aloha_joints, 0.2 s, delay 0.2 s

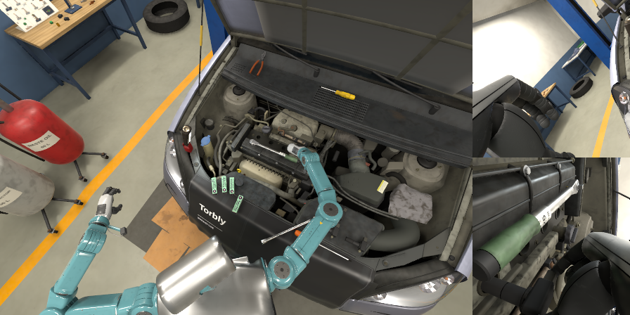R joints 95 61 -92 61 98 -26 -73, 704 -541 882, 53 -52 -67, 65 75 -7, 37, tips 13 9 124, 15 77 125, 6 45 63. L joints -24 90 69 133 65 -65 48, 500 360 1119, 50 0 -87, -87 0 -50, 46, tips 15 -16 124, 21 -77 125, 4 -77 125. Torso joints 205. Base. Camera 102 -139 2006, 48 -3 -88, -19 -98 -7
[-0.421, 1.565, 1.204, 2.318, 1.128, -1.136, 0.843, 0.48, 0.015, -0.016, 0.124, 0.021, -0.077, 0.125, 0.004, -0.077, 0.125, 1.651, 1.072, -1.599, 1.056, 1.708, -0.452, -1.271, 0.38, 0.013, 0.009, 0.124, 0.015, 0.077, 0.125, 0.006, 0.045, 0.063, 0.205, 0.000, 0.000, 0.000]

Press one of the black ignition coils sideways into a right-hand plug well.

[-0.421, 1.565, 1.204, 2.318, 1.128, -1.136, 0.843, 0.48, 0.015, -0.016, 0.124, 0.021, -0.078, 0.125, 0.004, -0.077, 0.125, 1.647, 1.058, -1.589, 1.032, 1.723, -0.459, -1.291, 0.22, 0.018, 0.043, 0.117, 0.019, 0.047, 0.117, 0.006, 0.045, 0.063, 0.205, 0.000, 0.000, 0.000]
